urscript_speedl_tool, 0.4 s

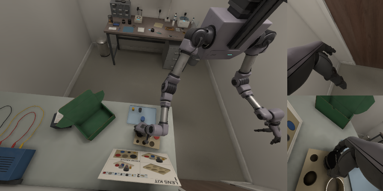R 35 895 177, 3 99 -13, -82 10 56, 61, tips 14 8 124, 24 83 126, 5 85 126, -12 43 56, -28 40 51. L 1034 829 152, -3 99 -16, -59 11 80, 96, tips 15 12 123, 26 -105 124, 5 -106 125, -16 -106 122, -40 -102 103. Base. Camera 938, 6 86 51, 100 -7 0

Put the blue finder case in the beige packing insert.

speedl(in_tool([-0.028, 0.007, -0.094, -0.02, 0.07, -0.05]), a=5) # right
rq_move(73) # right
set_thumb([0.002, -0.003, 0.000]) # right
set_index([0.001, 0.006, 0.000]) # right
set_middle([0.000, 0.003, 0.000]) # right
set_ring([0.000, -0.003, 0.012]) # right
set_little([0.002, -0.005, 0.012]) # right
speedl(in_tool([0.000, 0.000, 0.000, 0.00, 0.00, 0.00]), a=5) # left
rq_move(0) # left
set_thumb([0.000, 0.000, 0.000]) # left
set_index([0.000, 0.000, 0.000]) # left
set_middle([0.000, 0.000, 0.000]) # left
set_ring([0.000, 0.000, 0.000]) # left
set_little([0.000, 0.000, 0.000]) # left
set_base([0.000, 0.000, 0.000])
